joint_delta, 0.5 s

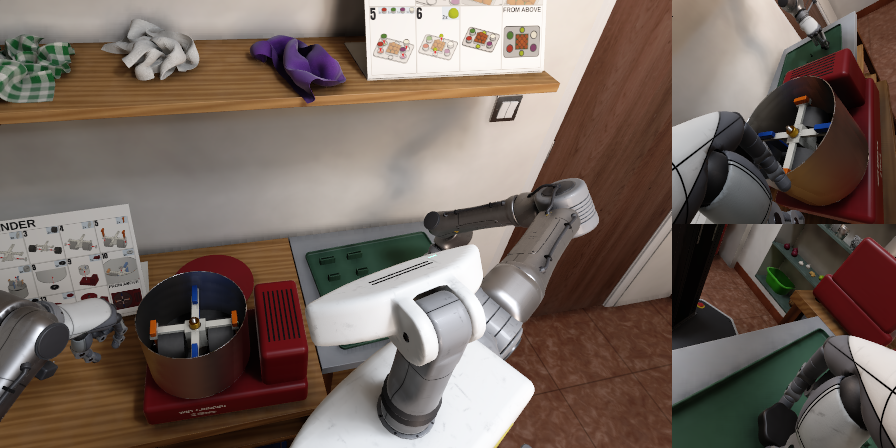R joints 13 95 -53 100 138 -51 -108, 339 -542 854, 0 1 -100, 6 100 1, 22, tips 14 22 134, 17 74 135, 7 47 71, -11 45 63. L joints 51 67 -35 125 97 -70 -20, 552 193 1128, 9 1 -100, -13 99 0, 10, tips 15 -32 134, 16 -70 136, 7 -46 80, -11 -43 71. Torso joints 806. Base. Camera -50 270 1915, 49 -55 -67, -69 -72 7

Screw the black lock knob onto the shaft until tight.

R551563535623470475591485t501516497i502485496m500501497r500501498 L500500500500500500500501t500500500i500500500m500500500r500500500 B500500500
